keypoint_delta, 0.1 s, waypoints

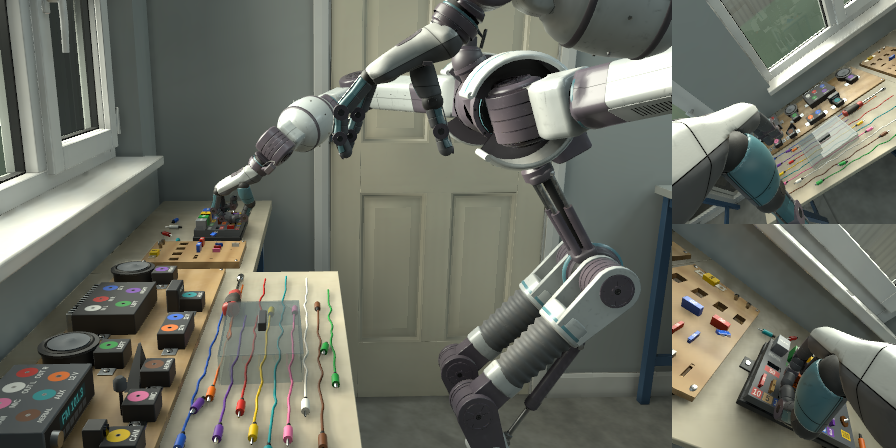R -290 446 1747, -5 99 9, -100 -5 3, 0, tips 26 48 130, 29 64 132, 9 56 79. L 86 118 921, 0 100 0, 100 0 -1, 119, tips 22 14 152, 30 -130 154, 6 -130 154. Base. Camera 487, 0 25 97, 100 0 0

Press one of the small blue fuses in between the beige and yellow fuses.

R500497501500500500500500500t499494503i498510504m500499510 L500500501500500500500500499 B500500499
